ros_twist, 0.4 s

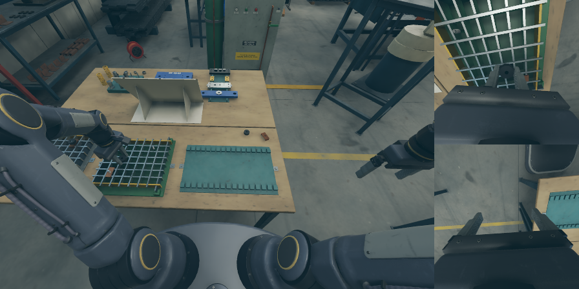R 294 -488 259, 0 0 -100, 0 100 0, 110. L 420 421 107, 0 0 -100, -97 25 0, 31. Base. Camera 46 2 723, 60 2 -80, 3 -100 0

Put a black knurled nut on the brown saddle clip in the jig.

right_twist: {linear: {x: 0.000, y: 0.001, z: 0.000}, angular: {x: 0.00, y: 0.00, z: 0.00}}
right_gripper: {position: 0.110}
left_twist: {linear: {x: -0.080, y: 0.142, z: -0.018}, angular: {x: -0.01, y: 0.01, z: 0.35}}
left_gripper: {position: 0.000}
cmd_vel: {linear: {x: 0.000, y: 0.000}, angular: {z: 0.000}}
